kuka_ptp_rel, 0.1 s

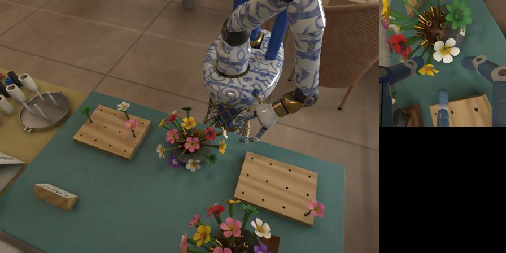R joints -42 35 13 127 -57 66 -13, 357 114 144, 33 -69 -64, -26 59 -77, 61, tips 0 -39 147, 33 19 147, -33 20 147. Torso joints 565. Base. Camera 899 139 867, -55 -22 -81, -36 93 -1

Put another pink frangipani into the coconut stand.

PTP_REL {A1 0.98, A2 -0.67, A3 0.95, A4 -3.47, A5 2.18, A6 0.42, A7 -3.35}
GRIP(61.4)
